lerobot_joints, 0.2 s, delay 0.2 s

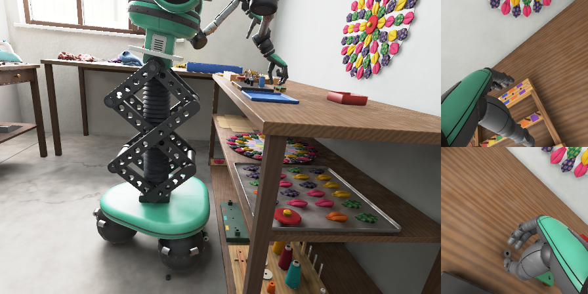R joints 95 2 -107 83 51 -71 95, 524 118 834, 0 0 -100, 100 -1 0, 23, tips 15 28 124, 24 66 125, 6 66 125, -10 40 66, -21 39 60. L joints 30 58 13 117 60 -100 16, 468 392 1051, 0 0 -100, -100 0 0, 96, tips 15 12 123, 21 -106 124, 4 -106 125, -13 -107 122, -28 -104 102. Torso joints 231. Base. Camera 119 -1169 916, 12 94 -31, 99 -10 9
{"right_j1.pos": 95.5, "right_j2.pos": 1.7, "right_j3.pos": -107.1, "right_j4.pos": 82.6, "right_j5.pos": 50.5, "right_j6.pos": -71.4, "right_j7.pos": 94.5, "right_grip.pos": 24, "right_thumb_x.pos": 15.1, "right_thumb_y.pos": 27.8, "right_thumb_z.pos": 124.0, "right_index_x.pos": 23.8, "right_index_y.pos": 66.1, "right_index_z.pos": 125.1, "right_middle_x.pos": 5.9, "right_middle_y.pos": 66.2, "right_middle_z.pos": 124.9, "right_ring_x.pos": -9.6, "right_ring_y.pos": 40.1, "right_ring_z.pos": 66.0, "right_little_x.pos": -21.3, "right_little_y.pos": 39.1, "right_little_z.pos": 59.7, "left_j1.pos": 29.9, "left_j2.pos": 58.2, "left_j3.pos": 13.0, "left_j4.pos": 116.6, "left_j5.pos": 60.5, "left_j6.pos": -99.6, "left_j7.pos": 16.1, "left_grip.pos": 100, "left_thumb_x.pos": 15.0, "left_thumb_y.pos": 12.0, "left_thumb_z.pos": 123.1, "left_index_x.pos": 21.1, "left_index_y.pos": -105.7, "left_index_z.pos": 124.2, "left_middle_x.pos": 3.9, "left_middle_y.pos": -106.2, "left_middle_z.pos": 125.3, "left_ring_x.pos": -12.6, "left_ring_y.pos": -106.9, "left_ring_z.pos": 121.5, "left_little_x.pos": -28.2, "left_little_y.pos": -104.4, "left_little_z.pos": 102.2, "t1.pos": 231.3, "forward.pos": 0.0, "left.pos": 0.0, "turn_left.pos": 0.0}

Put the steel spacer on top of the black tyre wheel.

{"right_j1.pos": 93.3, "right_j2.pos": 1.1, "right_j3.pos": -108.1, "right_j4.pos": 81.1, "right_j5.pos": 48.6, "right_j6.pos": -70.2, "right_j7.pos": 95.3, "right_grip.pos": 25, "right_thumb_x.pos": 14.9, "right_thumb_y.pos": 27.4, "right_thumb_z.pos": 123.8, "right_index_x.pos": 23.1, "right_index_y.pos": 66.5, "right_index_z.pos": 125.2, "right_middle_x.pos": 5.9, "right_middle_y.pos": 66.3, "right_middle_z.pos": 124.8, "right_ring_x.pos": -9.6, "right_ring_y.pos": 40.0, "right_ring_z.pos": 66.0, "right_little_x.pos": -20.6, "right_little_y.pos": 39.2, "right_little_z.pos": 59.7, "left_j1.pos": 29.8, "left_j2.pos": 58.2, "left_j3.pos": 13.1, "left_j4.pos": 116.6, "left_j5.pos": 60.5, "left_j6.pos": -99.6, "left_j7.pos": 16.1, "left_grip.pos": 100, "left_thumb_x.pos": 15.0, "left_thumb_y.pos": 12.0, "left_thumb_z.pos": 123.1, "left_index_x.pos": 21.1, "left_index_y.pos": -105.7, "left_index_z.pos": 124.2, "left_middle_x.pos": 3.9, "left_middle_y.pos": -106.2, "left_middle_z.pos": 125.3, "left_ring_x.pos": -12.6, "left_ring_y.pos": -106.9, "left_ring_z.pos": 121.5, "left_little_x.pos": -28.2, "left_little_y.pos": -104.4, "left_little_z.pos": 102.2, "t1.pos": 231.3, "forward.pos": 0.2, "left.pos": 0.0, "turn_left.pos": 0.0}
